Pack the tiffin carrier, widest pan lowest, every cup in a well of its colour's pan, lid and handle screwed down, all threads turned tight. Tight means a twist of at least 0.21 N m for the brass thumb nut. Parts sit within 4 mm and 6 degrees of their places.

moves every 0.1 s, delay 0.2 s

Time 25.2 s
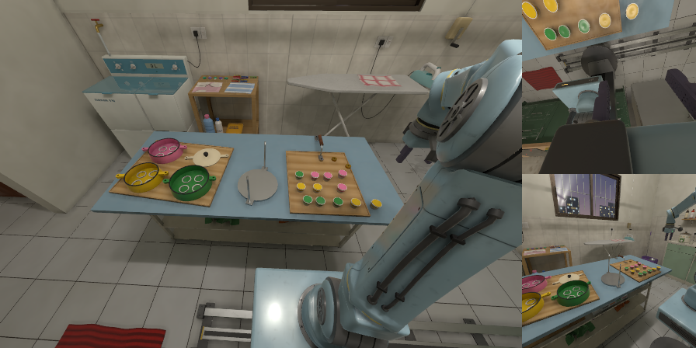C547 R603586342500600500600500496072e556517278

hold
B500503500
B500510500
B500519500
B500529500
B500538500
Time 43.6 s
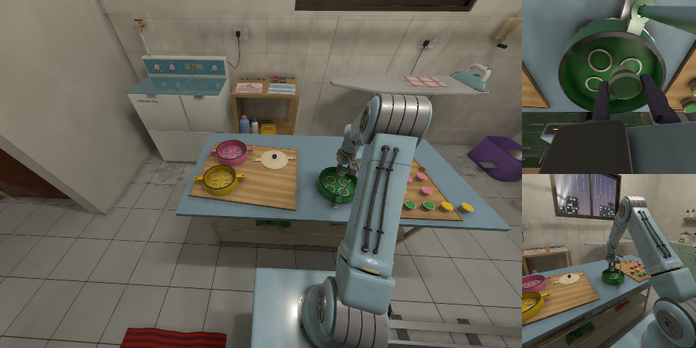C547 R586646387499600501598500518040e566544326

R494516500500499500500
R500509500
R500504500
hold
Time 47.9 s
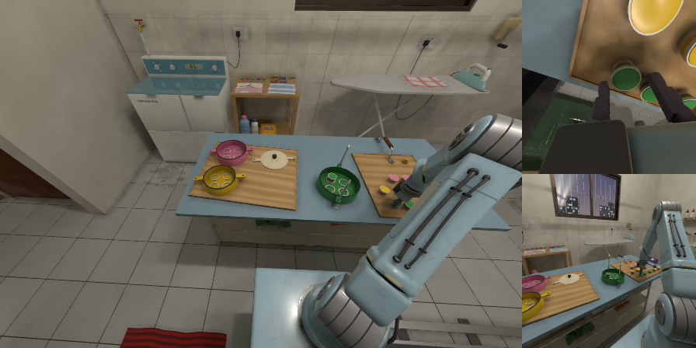C547 R640656349499600500581500558051e602546306

R501505501
hold
hold
R500500500500500499487
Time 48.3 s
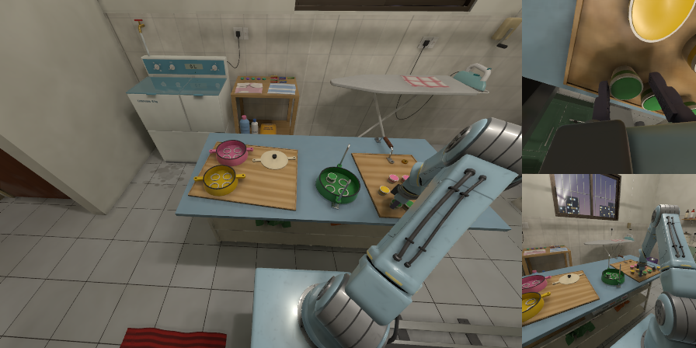C547 R641660349500600500581500558051e604548308

hold
R500500500500500500500
hold
hold
hold
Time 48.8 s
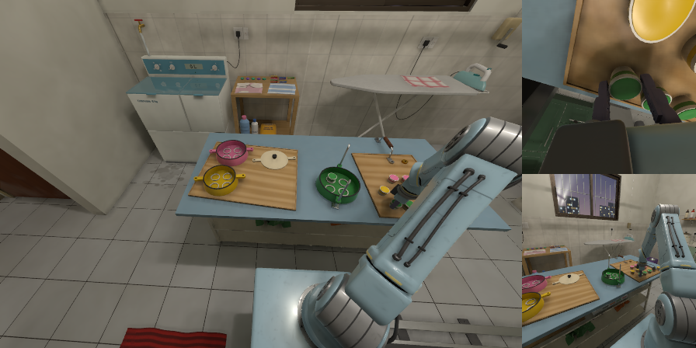C547 R641660349500600500581499558041e604548308

R500500500500500500497
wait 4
R500493500
R498484500
R488475504500501500500
R476471508500503500500
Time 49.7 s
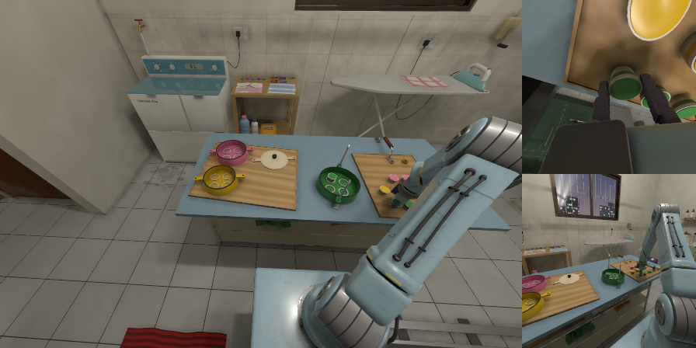C547 R641658349500600500581500558040e603548307

R465474512500503500500
R458480515500503501500
R455486517500503501500
R454489517500503500500
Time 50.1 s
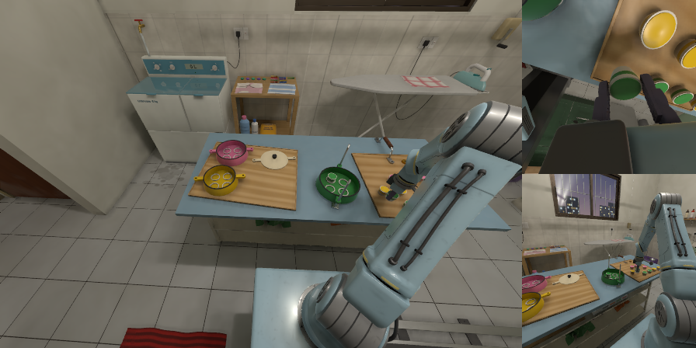C547 R629647353500600501583500555040e594540306

R453493517500504500500
R452497517499504500500
R453502517499503500500
R455508517500503500500
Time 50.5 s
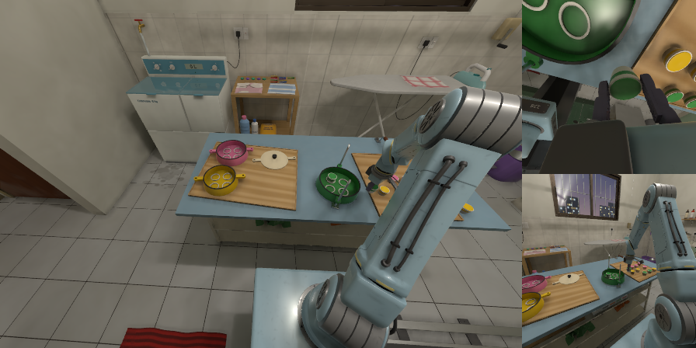C547 R609642360500600501586500551040e582535307

R465520513500503501500
R476529509500502501500
R489525504
R496516501500501500500
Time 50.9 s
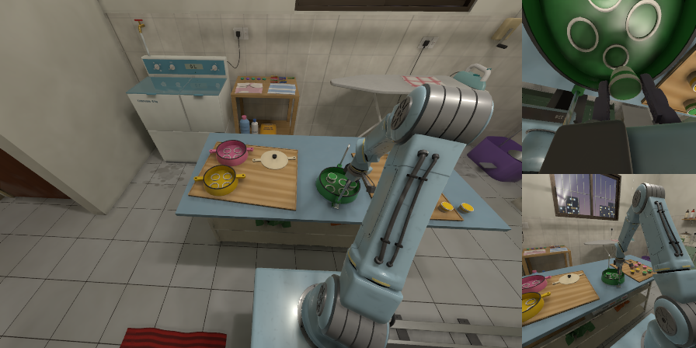C547 R591648366499600500588501547040e573536313

R499509500
R501504500
R501501499
hold
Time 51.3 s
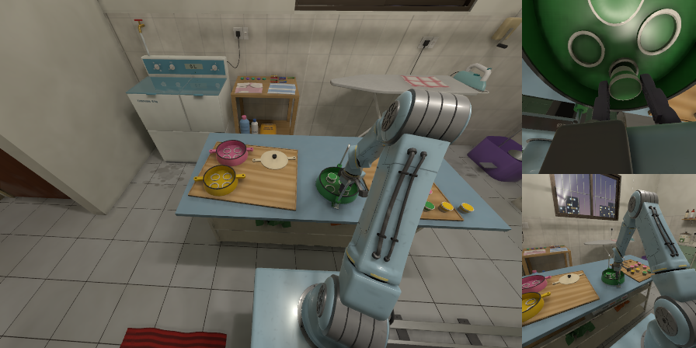C547 R589655366499600500589501546040e573540318

hold
R500500500
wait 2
R500504501501500499500
R500507501
R500507501
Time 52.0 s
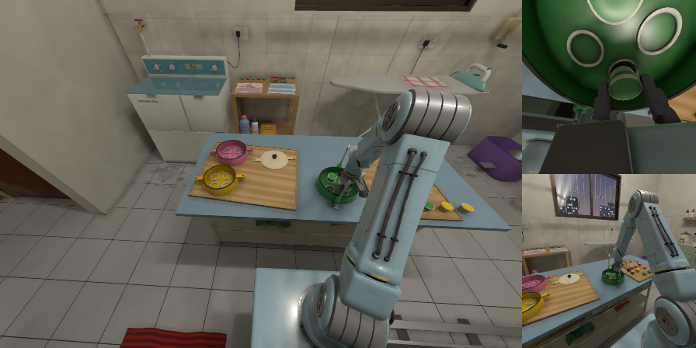C547 R590655366499600500589501546040e573540319

R501504500500500500506
R501502500
R500501500
hold
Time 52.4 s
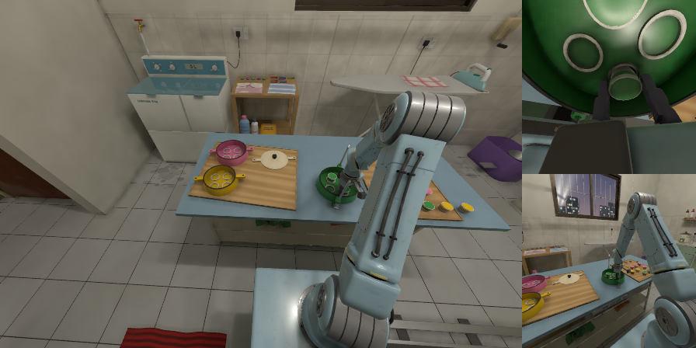C547 R590658367500600500589500546044e573541320

hold
hold
R500491500
R501483499e493491491
R509477497500504500500
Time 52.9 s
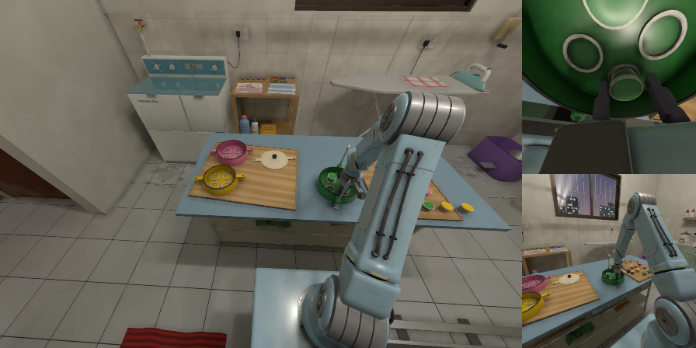C547 R590658366500600500589500546046e573541320

R519476495500509500500
R535480491500513500500
R547487489500516500500
R553492488500518501500
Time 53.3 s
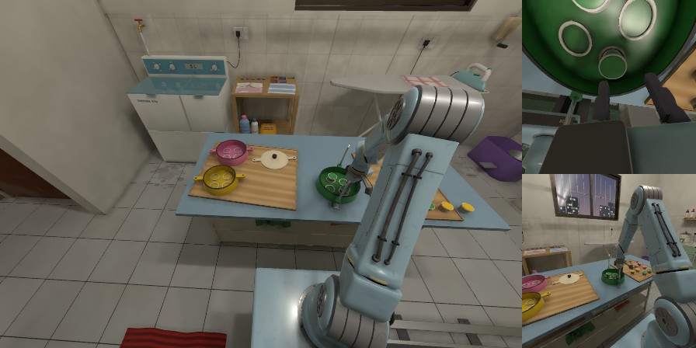C547 R595648365500600501593500538046e572537315

R553495488500519501505
R554498487499519500500
R553501488499519500500
R553505487500519500500
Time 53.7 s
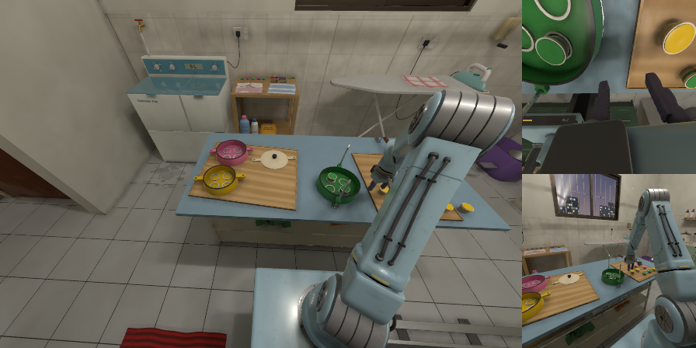C547 R618644360499600501599501512050e581538312

R553508487500519500500
R551510488500518500500
R546511489500516499500
R531512492500511499500
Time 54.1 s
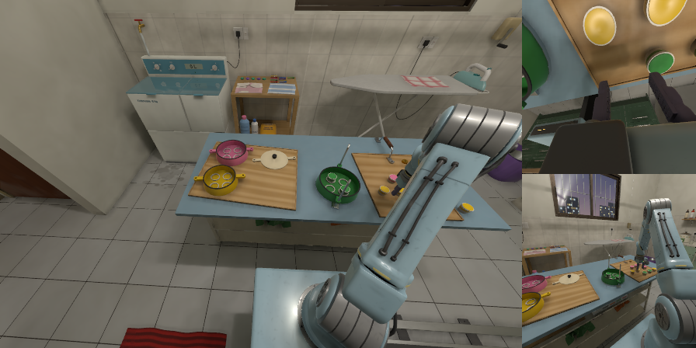C547 R641647355499600500599501483051e592544312

R517512496500507500500
R506508499500503500500
R501504500
hold
